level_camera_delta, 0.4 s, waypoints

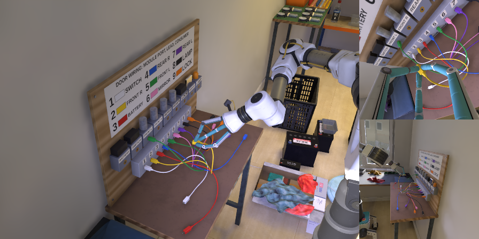R 70 807 997, -75 65 11, 64 76 -10, 7, tips 0 -6 198, 11 5 199, -10 6 199. Base. Camera 1025, 0 58 82, 100 0 0

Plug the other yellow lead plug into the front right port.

R415504571501535503497t500507498i476493490m523493490 B500501500
